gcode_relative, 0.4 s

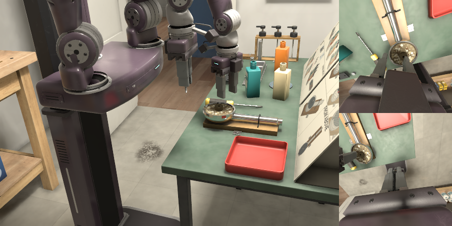R 303 -83 216, 1 2 -100, -3 -100 -2, 10. L 375 104 110, 0 0 -100, -48 -88 0, 45. Base. Camera 618 -927 577, -36 82 -45, 93 37 -7

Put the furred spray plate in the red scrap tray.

T1 G91 G1 X-17.3 Y-54.8 Z28.4 A0.3 B0.1 C-10.7 S0.0
T2 G91 G1 X-24.8 Y-18.8 Z-2.7
